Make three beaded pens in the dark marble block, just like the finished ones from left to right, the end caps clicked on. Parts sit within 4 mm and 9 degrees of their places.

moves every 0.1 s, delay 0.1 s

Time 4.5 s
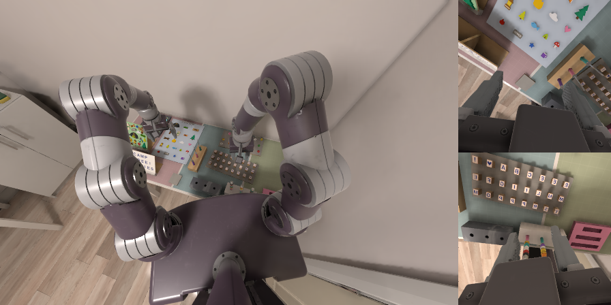C561 R504664329500600499600500501034e520545299 L415663354500600499598500521094e428559306

R461499514500519501500 L469496452500484500500
R462499515500519501500 L468499451500483500500
R462499516501519501500 L468499451500483500500
R462500515501519501500 L468500451499483501500
R462499515501519501500 L468500450499483501500
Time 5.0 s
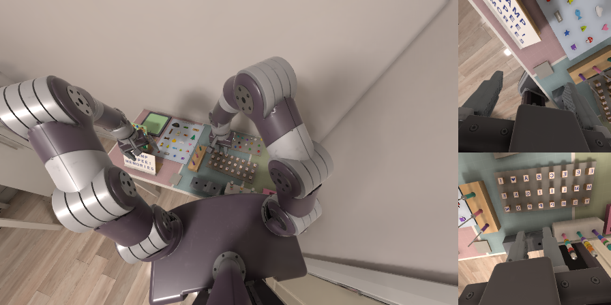C561 R485664338500600499595500468026e510550304 L399661330501600501588499548094e421550292

R463499515500519501500 L468499450499484501500
R463499515501519501500 L468499450499484501500
R463499515501519501500 L469499450499483500500
R463499515501519501500 L469499451499483500500
R463499516501519501500 L472499456499485501500
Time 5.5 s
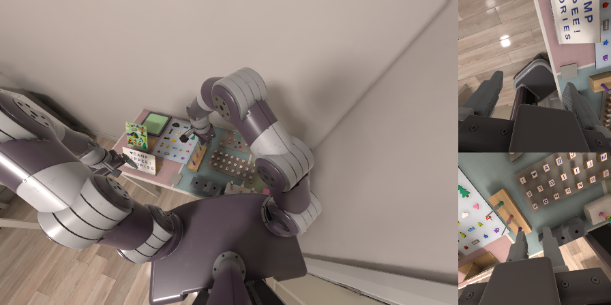C561 R463664347500600500576500435026e498560309 L381661303501600501568499574094e412547276

R464501515501518501500 L477500462499488501500
R468506514500516501500 L484499473499491501500
R474511511500514501500 L490499483499494501500
R485513507501509501500 L496499492
R494512503
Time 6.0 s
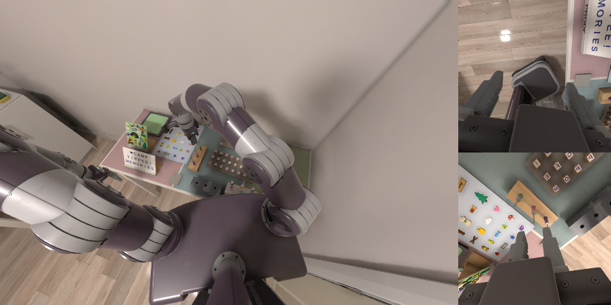C561 R448668353501600500556499417026e489571313 L373661291500600500556500583094e409547270

R500507500 L501499498
hold
hold
hold
hold
hold
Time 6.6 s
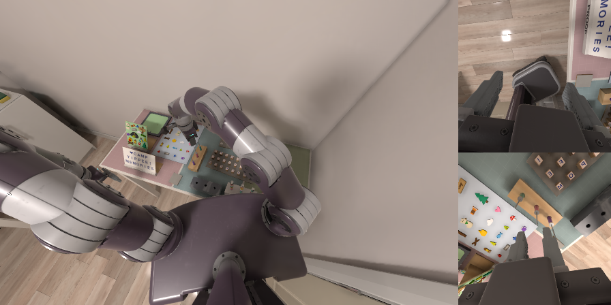C561 R448670353500600500556500417026e489572313 L373661291500600500556500583094e408547270

L502498499
R502498499
hold
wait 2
R502506498
R503516496
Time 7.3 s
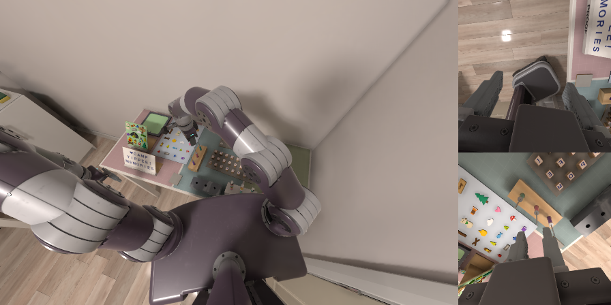C561 R448670353500600501556501417026e489573313 L373661291500600500556500583094e409547270

R503530496
R502540497
R502543498
R501540499
R501532499
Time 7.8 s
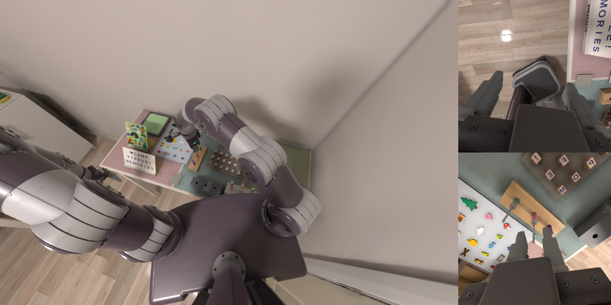C561 R449688352500600500556500417026e485584317 L373661291500600500556500583094e409547270

R501525499
R501517499
R501512499
hold
R501501499
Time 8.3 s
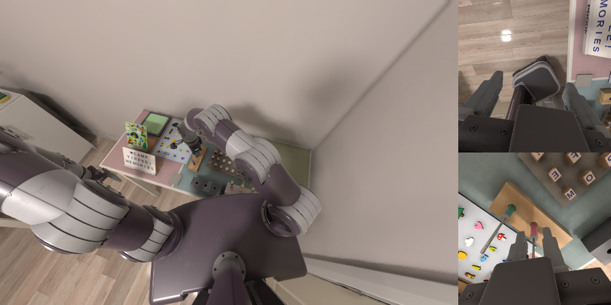C561 R449699352500600500556500417026e483591318 L373661291500600500556500583094e409547270

hold
R501499500499500500474
hold
hold
hold
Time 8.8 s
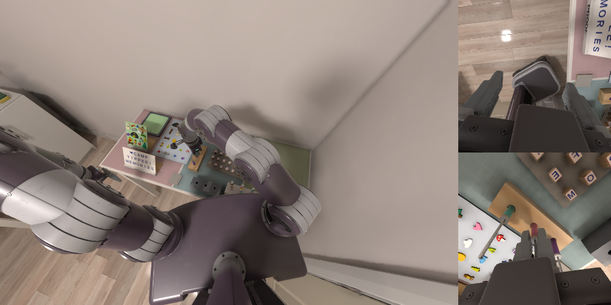C561 R449699352500600499556499417011e484592318 L373661291500600500556500583094e409547270

R501498499
R501490499
R501479499
R501463499
R501450499
R501442496
